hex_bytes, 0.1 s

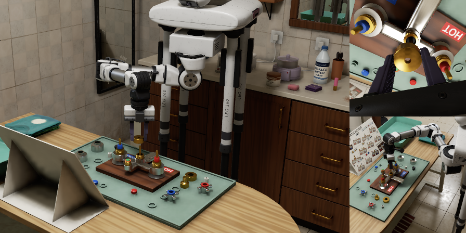R -113 776 1755, -2 100 -1, 99 2 11, 39. Base. Camera 935, 1 36 93, 100 -3 0

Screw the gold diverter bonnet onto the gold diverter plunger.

7FE806809800800800C1C800800800
